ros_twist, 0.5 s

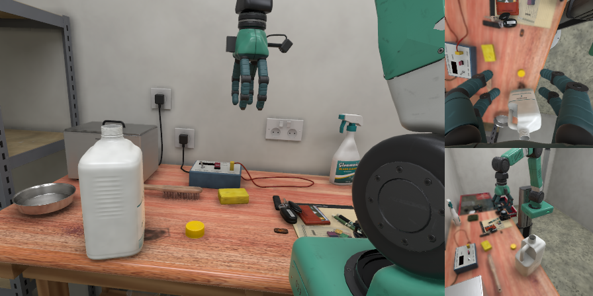R 200 -398 329, 0 0 -100, -11 99 0, 80, tips 18 -52 146, 18 44 147, -18 44 147, -18 -44 147. Camera 269 215 381, -3 -97 -26, -100 2 4

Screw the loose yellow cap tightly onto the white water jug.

twist: {linear: {x: 0.107, y: 0.023, z: -0.192}, angular: {x: 0.00, y: 0.00, z: 0.16}}
gripper: {position: 0.044}
thumb: {thumb_x: 0.000, thumb_y: 0.037, thumb_z: -0.002}
index: {index_x: 0.000, index_y: -0.044, index_z: -0.008}
middle: {middle_x: 0.000, middle_y: -0.044, middle_z: -0.008}
ring: {ring_x: 0.000, ring_y: 0.044, ring_z: -0.008}
